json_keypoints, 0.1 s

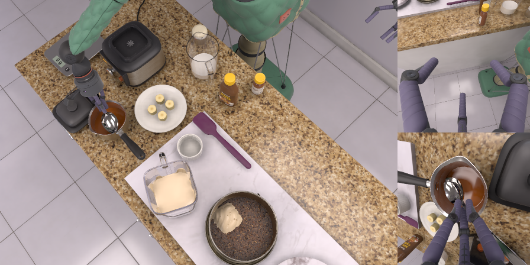R 20 -830 88, 37 -11 -92, -69 -69 -19, 11. L 507 19 198, -13 -77 -62, -94 -10 32, 102. Camera 685 -893 1223, -30 21 -93, 67 74 -5
{"right": {"points": [-24.5, -816.3, 198.3, 30.4, -819.3, 90.5, 9.2, -840.6, 84.7]}, "left": {"points": [522.1, 111.6, 273.0, 449.4, 12.5, 218.1, 564.2, 25.2, 178.7]}}

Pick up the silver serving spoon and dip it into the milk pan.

{"right": {"points": [-20.0, -817.3, 182.3, 32.1, -821.6, 73.4, 13.4, -840.3, 68.5]}, "left": {"points": [522.2, 112.1, 272.9, 449.5, 12.9, 218.1, 564.2, 25.5, 178.8]}}
